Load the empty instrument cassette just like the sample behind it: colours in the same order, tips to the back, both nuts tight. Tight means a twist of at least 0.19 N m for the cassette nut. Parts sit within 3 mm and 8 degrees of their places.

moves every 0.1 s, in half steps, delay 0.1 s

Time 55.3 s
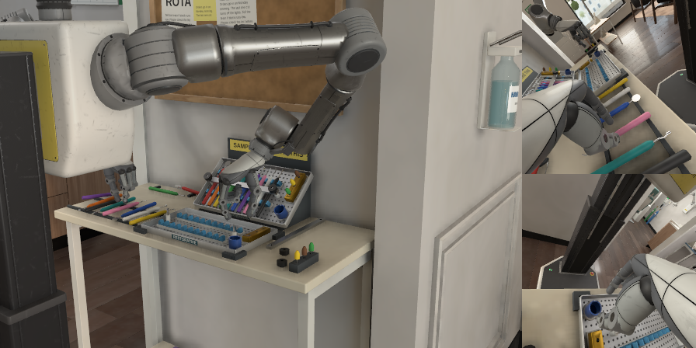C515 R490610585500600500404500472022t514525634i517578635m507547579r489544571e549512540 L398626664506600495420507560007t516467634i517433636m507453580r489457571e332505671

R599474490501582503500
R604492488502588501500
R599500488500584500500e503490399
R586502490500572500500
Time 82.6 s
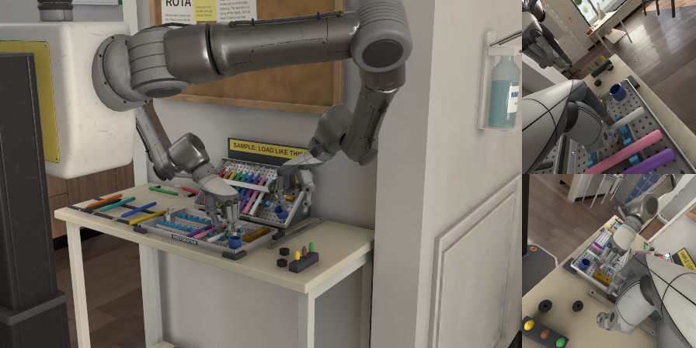C515 R521608582500600500419500559022t514525634i517578635m507547580r489544571e552506503 L478631603507600498418507556000t517462634i518439636m507451568r489453560e400535669

Ri500499500 Lt501492498i501509497
Rt501504501i500495500 Lt500497499i500503499
Rt501507501i500492500 Lt500501500i500499500
Rt500501500i500499500 L498500499
Rt500506499i500494499m500500499r500500499 Lt500501500i500499500
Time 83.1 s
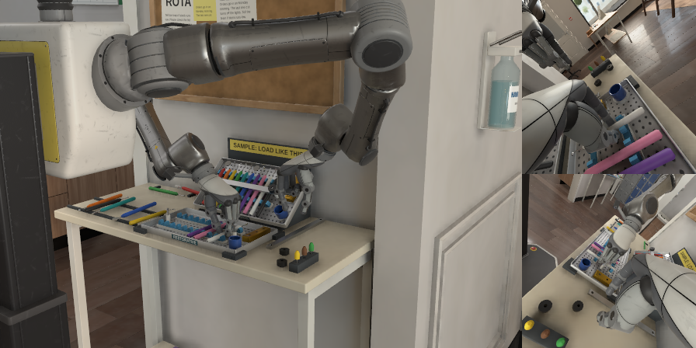C515 R521608582500600500419500559016t515528634i517574635m507547580r489544571e552506503 L478631603507600498418507557002t516463634i517438636m507451568r489453560e400535669

Rt500502500i499498500m500500501r500500501 Li500499500
Rt501504500i500496500 Lt500503500i500497500
Rt499500500i499500500m500500501r500500501 Li500497500
Rt501505499i501494499m500500499r500500499 Lm500500501r500501501
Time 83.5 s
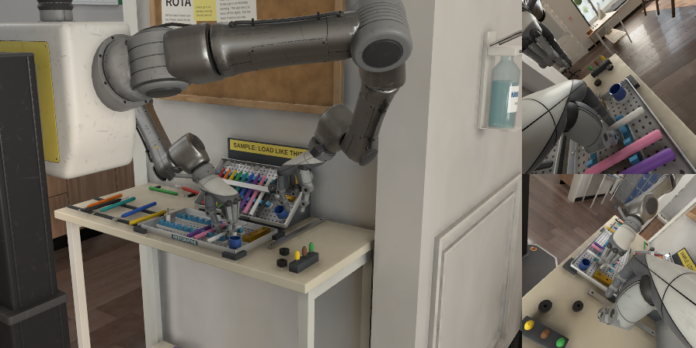C515 R521608582500600500419500559011t515532634i516570635m507547580r489544571e552506503 L478632603507600498418507556004t516464634i518437636m507451568r489453560e400535669

Rt500499500i499500500m500500499r500500499 Li499497500m500502504r500502505
Rt500503499i500497499 Lt500499500i499498499m500503506r500503507
Rt500499501i500501501m500500501r500500501 Lm500500506r500502507
Rt500501500i500499500 L498496499m500500504r500501506
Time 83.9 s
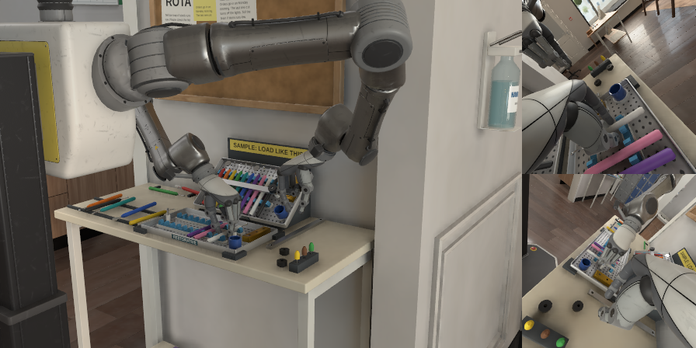C515 R521608582500600500419500559008t516533634i517568635m507547580r489544571e552506503 L478632603507600498418507556007t516466634i517433636m507453572r489455565e400536669

Rt500505499i501495499m500500498r500500498 L498488499
R496498501t500500501i499500500m499500500r500499500 L496474499i500501500m500500502
R491498501502500501500t500499501i500502501r500500501 L495448502501504498500m500499504r500500501
R481498506503500503500m500500501r500500501 L489426507499512497500m500500502
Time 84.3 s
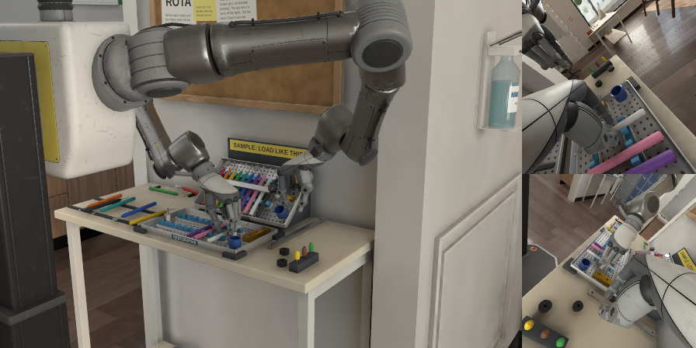C515 R521608582500600500419500559005t516535634i517566635m506547579r489543571e552506503 L478628603507600498418507557006t516466634i517433635m507453576r489456571e400531669

R456496516507500511500t500499500i500501500 L474424519497530497500m500500502
R430496531513500517500 L459440532494550498500m500500502
R408498540517500523500 L446466547492572497500
R397502545519500526500 L438486555490584499500e508446494
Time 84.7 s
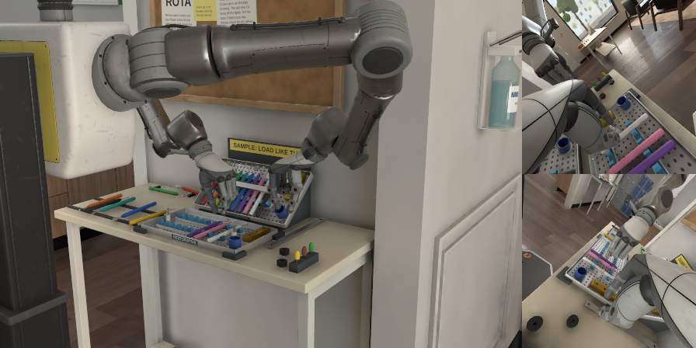C515 R513608586493600505420491559007t516534635i517567635m507547580r489543571e553510504 L474616606509599495431510572006t516466634i517433635m507453579r489457571e398516671

R392518549520500526500 L435498560487590500500e523472489
R392540549522502527500 L431502563489592502500e538488483
R401564542520502526500 L433500559488594504500e534516487
R416576534518502521500 L434500555489594507500e529548491
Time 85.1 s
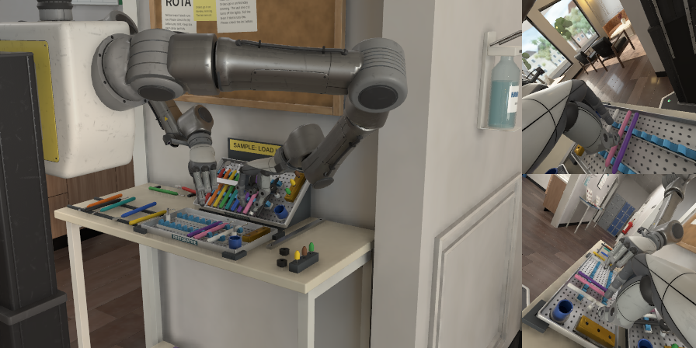C515 R491612597475595517423470556007t516533635i517567635m507547580r489543571e553528508 L461614618505599483485517597006t516466634i517433635m507453580r489457571e400508670

R443562523512502513500 L433502557490594509500e536548487
R466538512508500507500 L433502557492594510500e545542482
R484514503e491526501 L434502555493594513500e551530475
R494504500 L435502553495594513500e557516471
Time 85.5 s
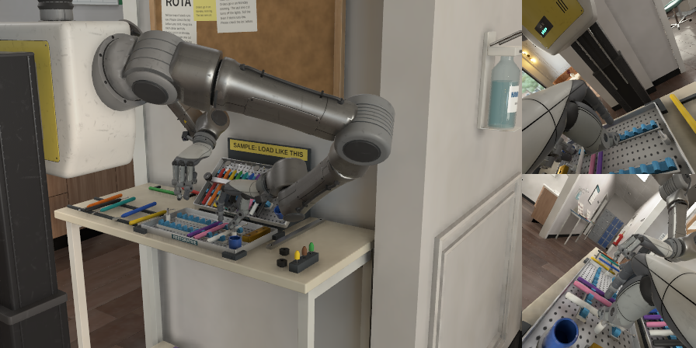C515 R479624602465590525427457553007t516533635i517567635m507547580r489543571e548550509 L447614629489597478547524585006t516466634i517433635m507453580r489457571e405515668

L437500554497594514500e561498466
L435500552499594515500e556484467
L434500549499594515500e549482468
L432500550502594513500e533488478
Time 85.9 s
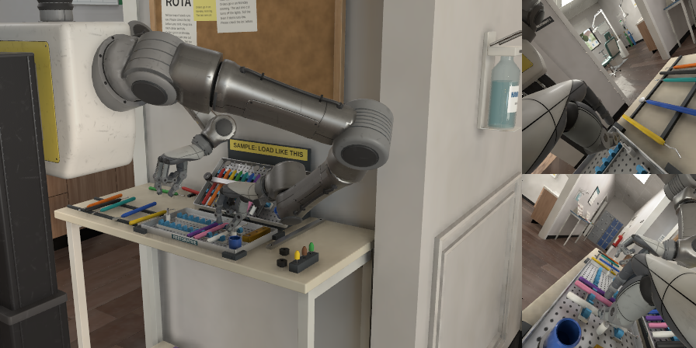C515 R478625602465590526427456553007t516533635i517567635m507547580r489543571e548551509 L434614641471595489587532538006t516466634i517433635m507453580r489457571e415515663

L432508550504594514500e528490480
L432514550506592513500e520496486
L438536544507584511500e513522492
L448558535506570508500e510552495
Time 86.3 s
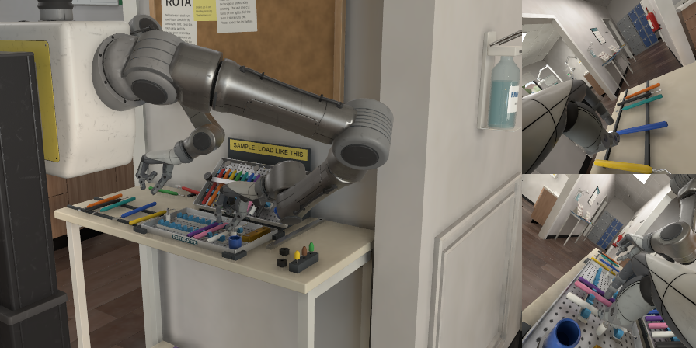C515 R478624603465590526427456553007t516533635i517567635m507547580r489543571e548551510 L420615653463592512589539478006t516466634i517433635m507453580r489457571e419511660

R497498501 L464554524504548506500e505552498
L481538512503526503500e497544501
L490518503504512501500
hold
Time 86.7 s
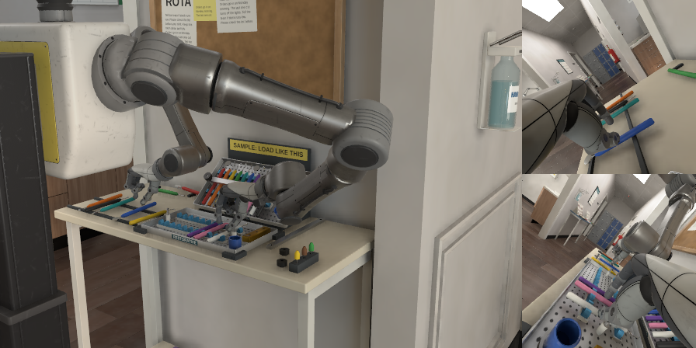C515 R478625603465590526427456553007t516533635i517567635m507547580r489543571e548551510 L413625659466590527575543449006t516466634i517433635m507453580r489457571e419520660

hold
L498500499
R498500499
R498506499
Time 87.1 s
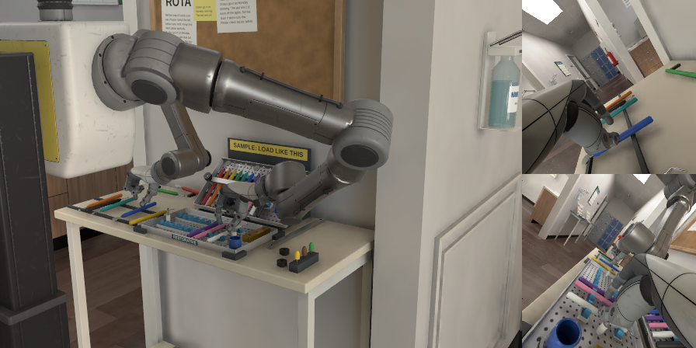C515 R478625602465590526427456553007t516533635i517567635m507547580r489543571e548551510 L412626659466590529573544448006t516466634i517433635m507453580r489457571e419521660

R498514499500502500500
R498522499
R498526499
R498520499
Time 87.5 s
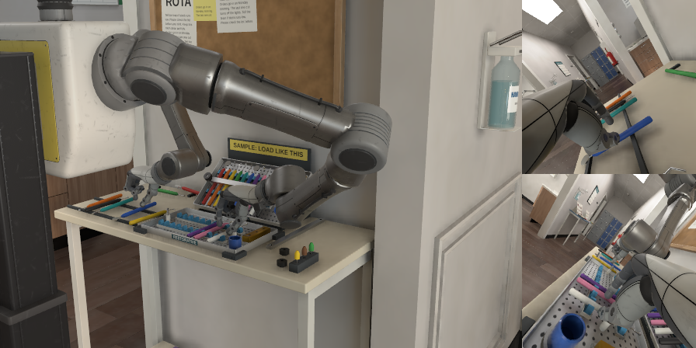C515 R479628603465590526428456554007t516533635i517567635m507547580r489543571e547554509 L412626659466590529573544448006t516466634i517433635m507453580r489457571e419521659

R496514499
hold
hold
Rt500498500
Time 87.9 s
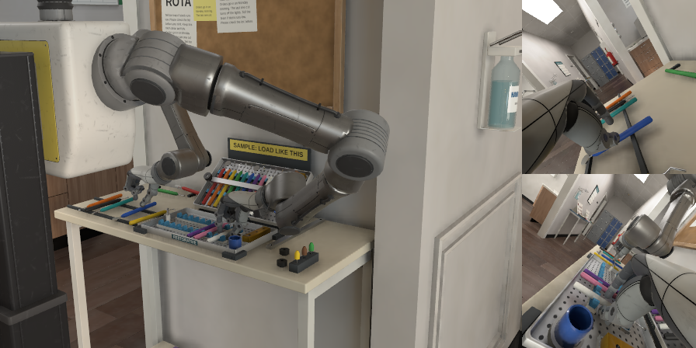C515 R479631602465590526428456554006t516535634i517567635m507547580r489543571e546556509 L412626659466590529573544448006t516466634i517433635m507453580r489457571e419521659

Rt500497500
Rt500500501i500499500
Rt500503500i500496500
Ri500496500
R497500501t500504500i500495500
Ri500495500
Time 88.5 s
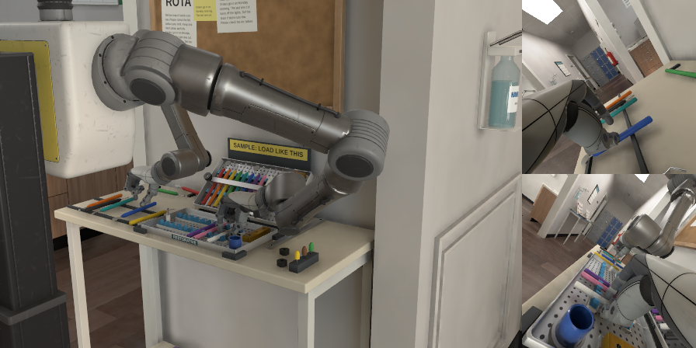C515 R479631603465590526428456554001t516538634i517564636m507547580r489543571e546556509 L412626659466590529573544448006t516466634i517433635m507453580r489457571e419521659

Rt499500500i501498499
Rt500504498i501494498m500500499r500500499
Rt501509496i502491496m500500496r500500497
R498498499t501511496i502490496r500500497
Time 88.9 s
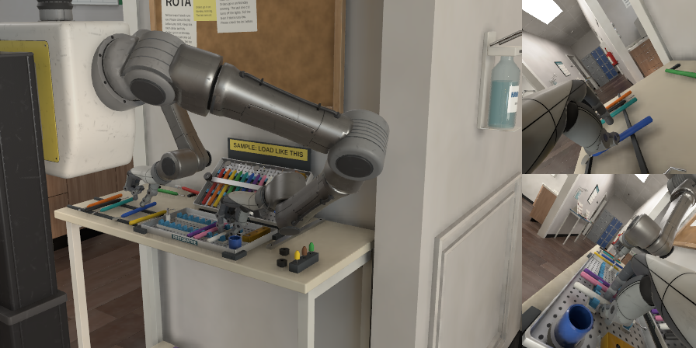C515 R479631603465590526428456554000t517538634i517562635m507547579r489543571e546556509 L412626659466590529573544448006t516466634i517433635m507453580r489457571e419521659

R498488499t501510497m500500497r500500497
R496478499t501510497m500500497r500500497
R496470499t501510497m500500497r500500497
R494468500t501510497i501491497m500500497r500500497
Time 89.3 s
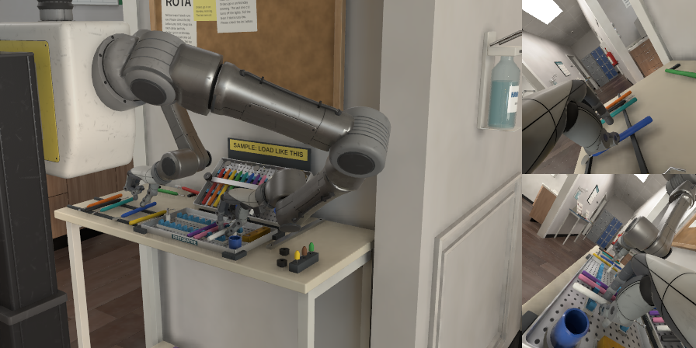C515 R479628603465590526428456554000t517539633i518562635m507547575r489543566e547555509 L412626659466590529573544448006t516466634i517433635m507453580r489457571e419521659

R484478509500502500500t501510497m500500497r500501497
R473490518
R473504516500502500500t501510497m500500497r500501497
R483510511500502500500
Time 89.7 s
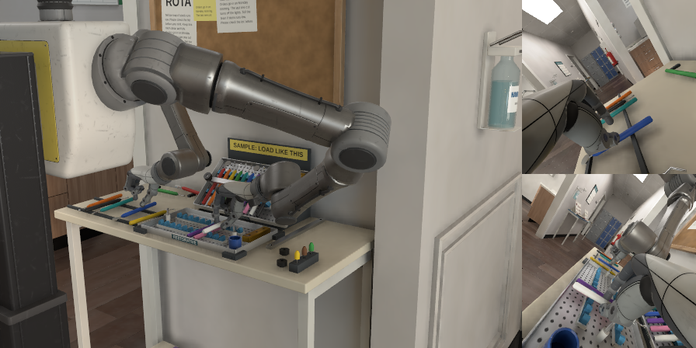C515 R475625605465590526428456554000t517539633i518562635m507547571r489544563e547553511 L412626659466590529573544448006t516466634i517433635m507453580r489457571e419521659

R490508503t501510497m500501497r500501498
hold
hold
Rt501510497r500501499
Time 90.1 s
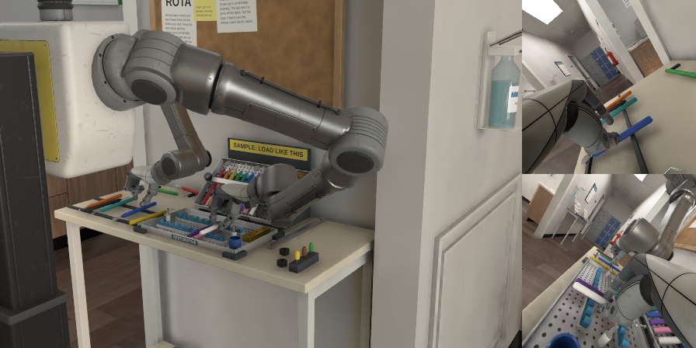C515 R474627606465590527429456555000t517539633i518562635m507548568r489546561e547555513 L412626659466590529573544448006t516466634i517433635m507453580r489457571e419521659

hold
R498502499500502500500
R498506499500504500500
R498506499500506500500
R499506497
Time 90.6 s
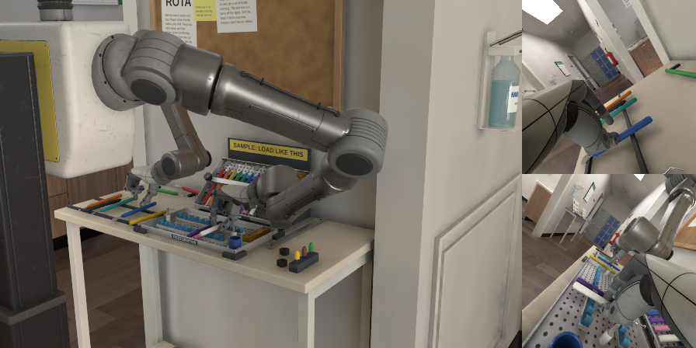C515 R474628606465590527430456556000t517539634i518562635m507548568r489546560e546556512 L412626659466590529573544448006t516466634i517433635m507453580r489457571e419521659

R499510497
R498514499
R496512501
R496508501
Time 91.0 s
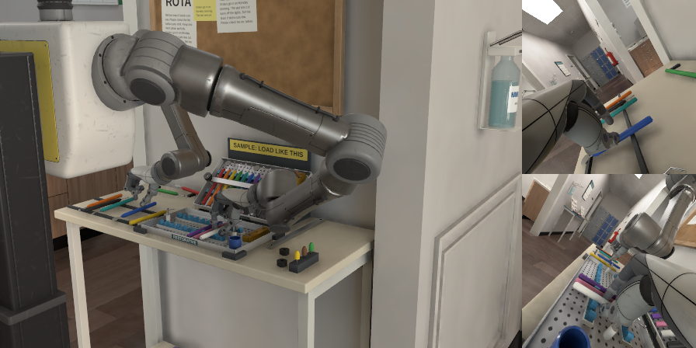C515 R474630606466590528431456557000t517539634i518562635m507548568r489546560e546558511 L412626659466590529573544448006t516466634i517433635m507453580r489457571e419521659

R498504499
hold
hold
hold
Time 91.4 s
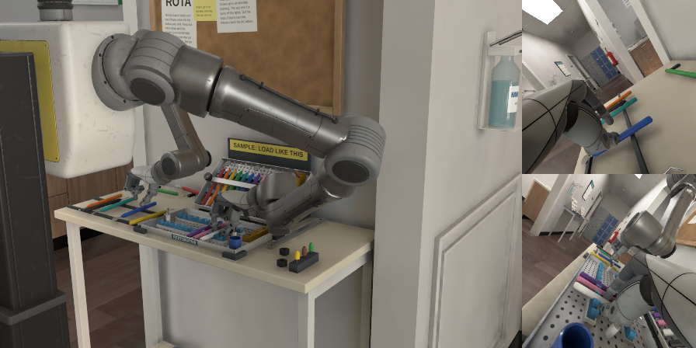C515 R474631606466590528431456557000t517539634i518562635m507548568r489546560e545559511 L412626659466590529573544448006t516466634i517433635m507453580r489457571e419521659

Rt499496500i500499500
Ri500499500
Rt500497499i500499500
Rt499497500i500499500
Rt500499500
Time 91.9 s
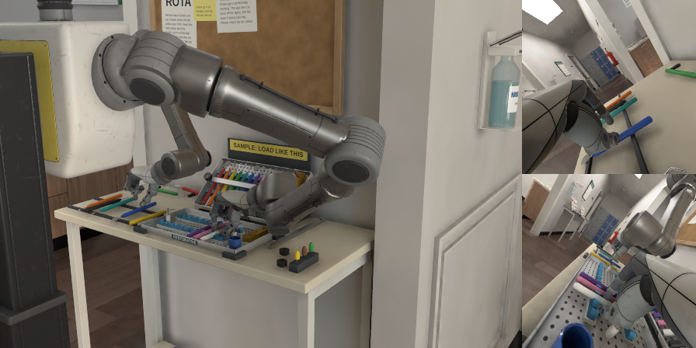C515 R474631606466590528431456557003t516536633i518563635m507548568r489546560e545559511 L412626659466590529573544448006t516466634i517433635m507453580r489457571e419521659

hold
hold
Rt500501501
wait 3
Rt500498500
Ri500499499
R498490499t500498499
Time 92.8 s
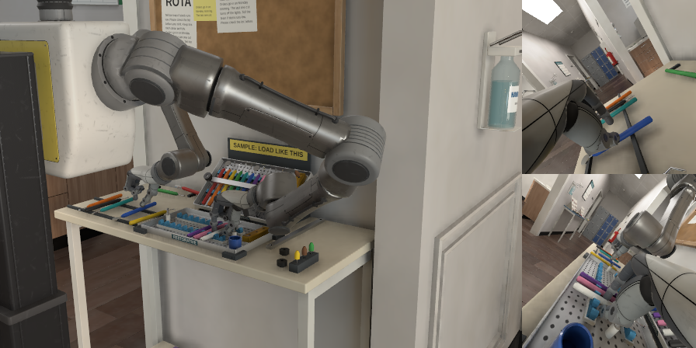C515 R474631606466590528431456557003t516536634i518563636m507548568r489546560e545559511 L412626659466590529573544448006t516466634i517433635m507453580r489457571e419521659

R498476499t500498499
R501442496499500497500
R511412493497500497500t500499500
R538396482493498491500t500499501
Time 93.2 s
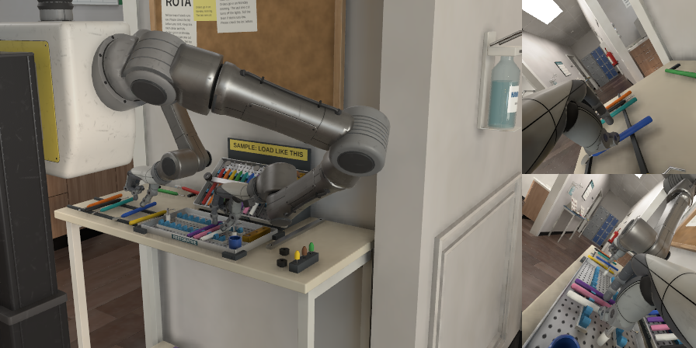C515 R475623605467590527430457558005t516534633i518562635m507548568r489546560e547555511 L413626659466590529573544448006t516466634i517433635m507453580r489457571e419521659

R564400467488496485500
R592428454484496480500
R610460447479496476500
R620482442478496473500
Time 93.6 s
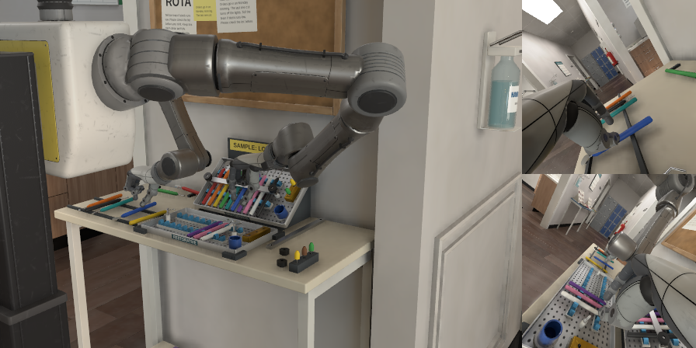C515 R491607598477595519425470559005t516533634i518562635m507548568r489546560e553527508 L412626659466590529573544449006t516466634i517433635m507453580r489457571e419521659

R619492444478496473500
R610498447479496476500
R594502455480496478500
R562512469486498485500
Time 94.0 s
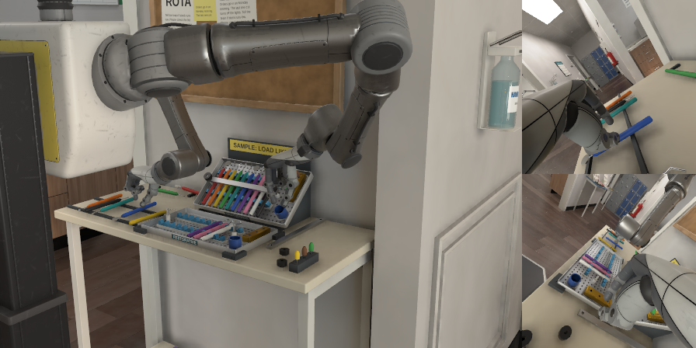C515 R515605586494600506421492560005t516533634i518562635m507548568r489546560e552507503 L412626659466590529573544448006t516466634i517433635m507453580r489457571e419521660

R533518484491498488500
R511514493
R503504499
hold
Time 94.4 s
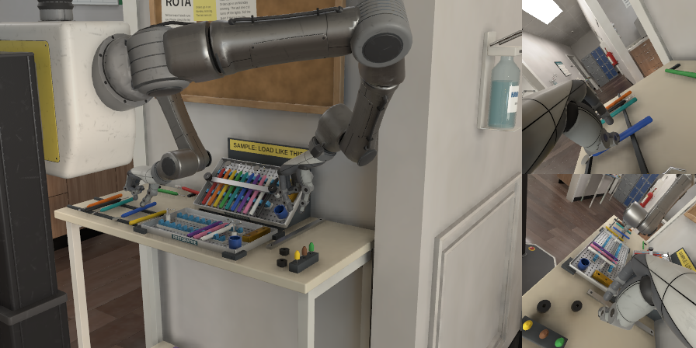C515 R522608583500600500420499560005t516533634i518562635m507548568r489546560e552504504 L412626659466590529573544448006t516466634i517433635m507453580r489457571e419521660

hold
L496506499t500501500i500499500
L494516500
L494524500
L494526500i499499500
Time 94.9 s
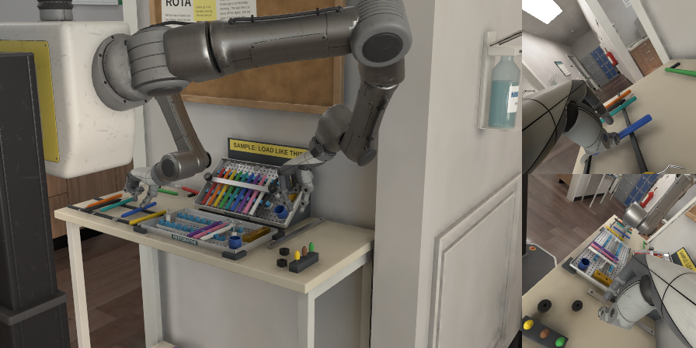C515 R522608582500600500420500560005t516533634i518562635m507548568r489546560e552504504 L412628659466590529573544448007t516466634i517433635m507453580r489457571e419522659

L496520499
L496514499
hold
hold
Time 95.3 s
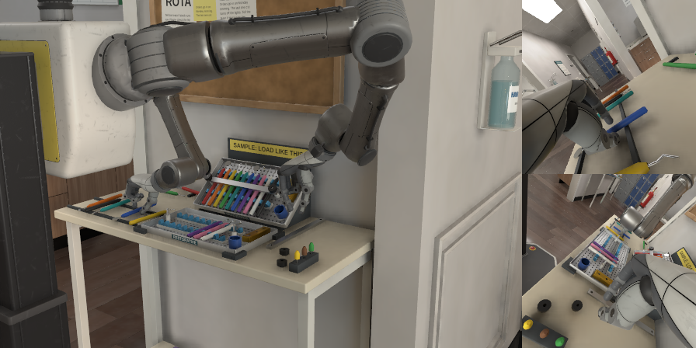C515 R522608583500600500420500560005t516533634i518562635m507548568r489546560e552504504 L412632659466590529573544449007t516465634i516432635m507453580r489457571e420526659

Lt500502501
Lt499503501
Lt500501501i500501501
Lt500497500i500504500
Li501505500
Lt501496500i501506500
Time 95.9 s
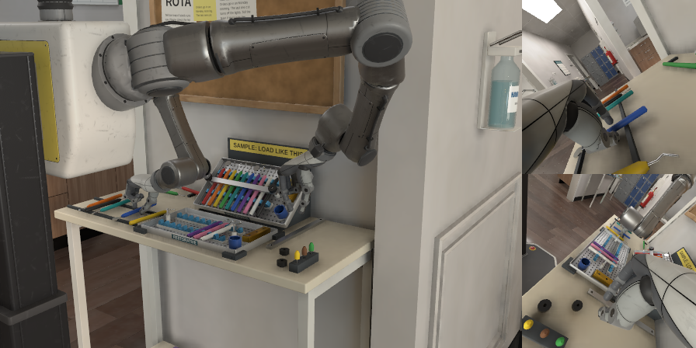C515 R522608582500600500420500560005t516533634i518562635m507548568r489546560e552504504 L412632659467590529574544449005t516464634i516433636m507453580r489457571e420526659

Li501505500
Lt500499500i500502499
L498500499t500495498i501506497m500500498r500500499
Lt501491497i502510496m500500496r500500497
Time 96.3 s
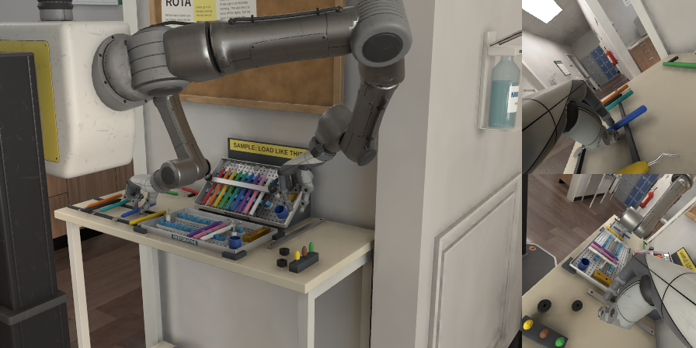C515 R522608582500600500420500560005t516533634i518562635m507548568r489546560e552504504 L412632659466590529573544449001t517462634i517437636m507453580r489457571e420526659

L498498499t501490496i502510496
L498490499t500490497i501510497m500500497r500500497
L498476499t501491497m500500497r500500497
L499448497500496500500t501490497m500500497r500500497
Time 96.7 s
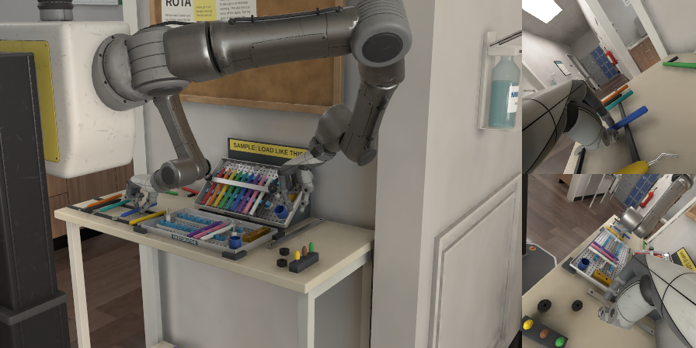C515 R522608583500600500420500560005t516533634i518562635m507548568r489546560e552504504 L412632659466590529573544448000t517461634i518438635m507453576r489456568e420526659

L501428496500490500500t501490497m500500497r500500497
L514430490500472500500t501490497m500500497r500499497
L526448481500452500500
L536472475498430499500t501490497m500500497r500499497
